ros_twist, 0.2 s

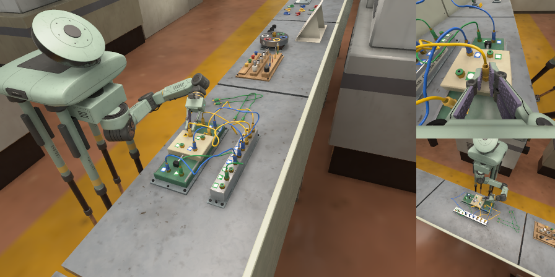R 494 169 113, 16 -86 -49, -99 -16 -5, 13. Base. Camera 1084 -712 893, -39 67 -63, 90 43 -9

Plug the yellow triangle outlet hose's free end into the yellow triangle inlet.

twist: {linear: {x: -0.001, y: 0.005, z: 0.022}, angular: {x: -0.06, y: -0.02, z: 0.00}}
gripper: {position: 0.000}
cmd_vel: {linear: {x: 0.000, y: 0.000}, angular: {z: 0.00}}
